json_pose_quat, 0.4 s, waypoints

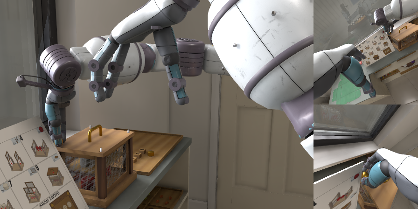R 838 226 190, -2 3 -100, 51 -86 -4, 20, tips 20 38 153, 34 78 155, 8 78 154. L 460 546 410, 0 1 -100, -100 2 0, 119, tips 21 14 152, 30 -130 154, 6 -130 154. Base. Camera 230 1171 543, 30 -93 -23, -95 -31 0
{"right": {"position": [0.838, 0.226, 0.190], "rotation": [0.019, -0.964, -0.265, 0.007], "gripper": 0.020, "thumb": [0.020, 0.038, 0.153], "index": [0.034, 0.078, 0.155], "middle": [0.008, 0.078, 0.154]}, "left": {"position": [0.460, 0.546, 0.410], "rotation": [0.002, -0.699, 0.715, 0.003], "gripper": 0.119, "thumb": [0.021, 0.014, 0.152], "index": [0.030, -0.130, 0.154], "middle": [0.006, -0.130, 0.154]}, "base": [0.000, 0.000, 0.000]}

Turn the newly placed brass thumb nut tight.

{"right": {"rotation": [0.018, -0.964, -0.266, 0.007], "gripper": 0.026, "thumb": [0.020, 0.035, 0.153], "index": [0.034, 0.081, 0.155], "middle": [0.008, 0.081, 0.154]}, "left": {"position": [0.459, 0.546, 0.410]}}
